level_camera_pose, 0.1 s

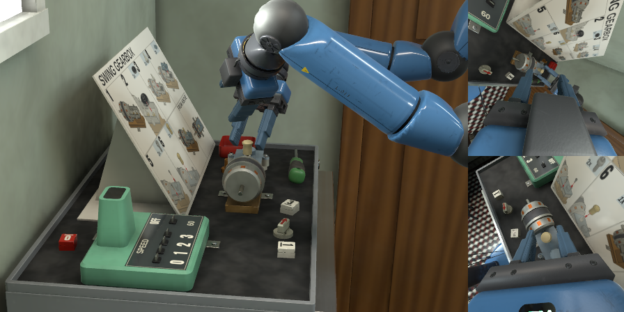R 34 488 1392, -29 75 -59, -90 0 44, 42. L 6 357 1223, -28 67 69, -25 -74 62, 52. Base. Camera 596, 1 35 94, 100 -2 0
R509622598471575441410500544042 L501589556472567569475426562052 B500500500

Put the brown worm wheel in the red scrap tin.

R510619601
